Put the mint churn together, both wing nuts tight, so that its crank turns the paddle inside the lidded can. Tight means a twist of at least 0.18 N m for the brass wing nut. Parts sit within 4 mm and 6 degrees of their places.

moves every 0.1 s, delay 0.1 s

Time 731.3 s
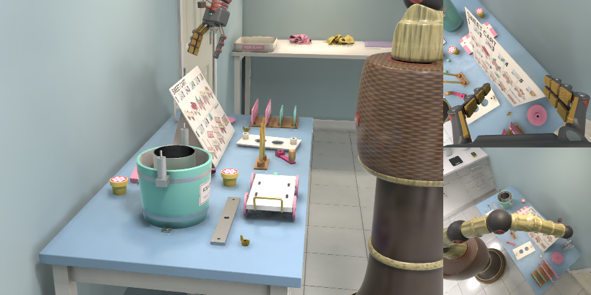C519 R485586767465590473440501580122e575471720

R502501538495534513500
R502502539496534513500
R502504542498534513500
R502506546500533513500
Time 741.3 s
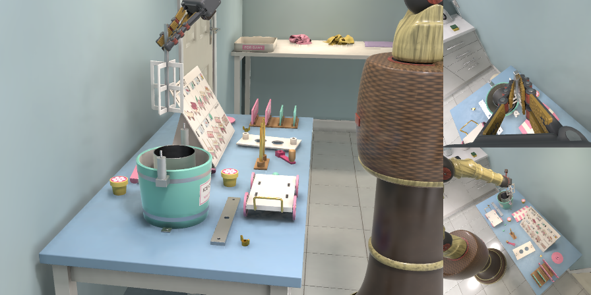C519 R465554614442568455438500579011e583435649

R513516452499492500500
R511520462499493501500
R508522474500495501500
R505521489
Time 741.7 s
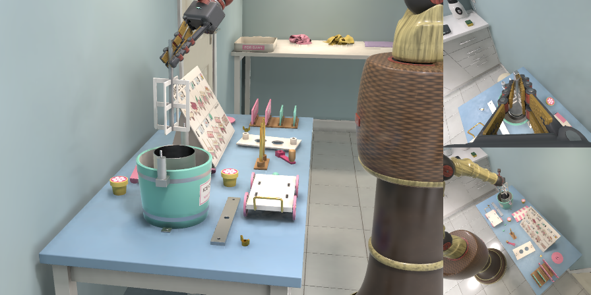C519 R470562594447568449430500571011e580439642

R503515498
R502507503
hold
R502498501
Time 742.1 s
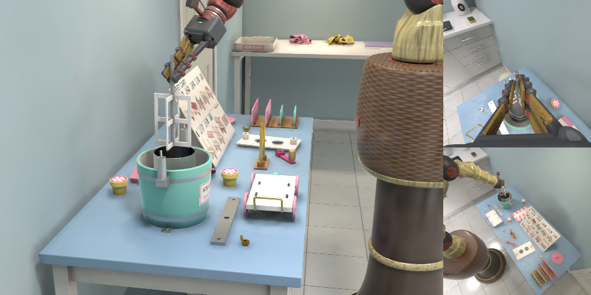C519 R470569591448567448429499570011e577444640

Re484496498
hold
hold
R502509504500497500500
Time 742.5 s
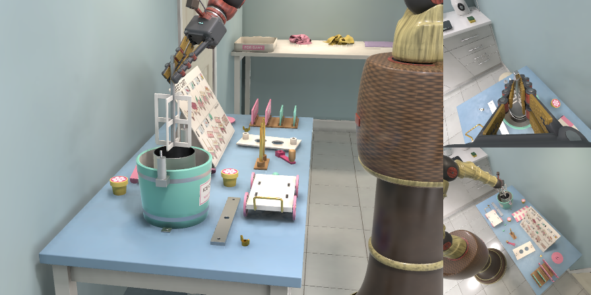C519 R471569590448568448429499570011e577444640

R502521505500495499500
R502533504
R500537502
R503545501
